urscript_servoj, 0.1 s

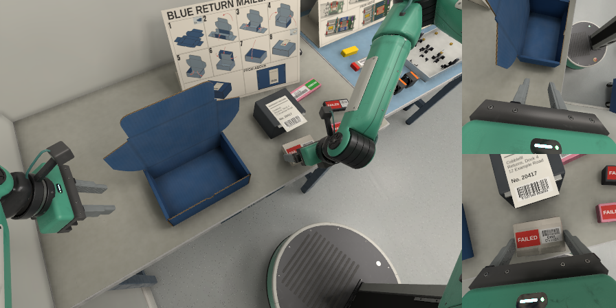R joints 79 25 -118 123 -138 89 136, 446 -109 44, 42 -20 -88, -43 -90 0, 100. L joints 89 49 -98 68 119 -81 -93, 679 352 192, -13 -42 -90, -95 31 -1, 40. Torso joints 687. Base. Camera 392 295 690, 29 -35 -89, -75 -66 2
servoj([1.3856, 0.4302, -2.0671, 2.1536, -2.4148, 1.5536, 2.3691]) # right
rq_move(24) # right
servoj([1.5501, 0.8523, -1.7161, 1.1833, 2.0823, -1.4157, -1.6306]) # left
rq_move(163) # left
set_torso([0.687])
set_base([0.000, 0.000, 0.0000])

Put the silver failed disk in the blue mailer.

servoj([1.4576, 0.4191, -2.0053, 2.2343, -2.3093, 1.6258, 2.3848]) # right
rq_move(36) # right
servoj([1.5492, 0.8520, -1.7163, 1.1825, 2.0822, -1.4150, -1.6313]) # left
set_base([0.000, 0.000, -0.0002])
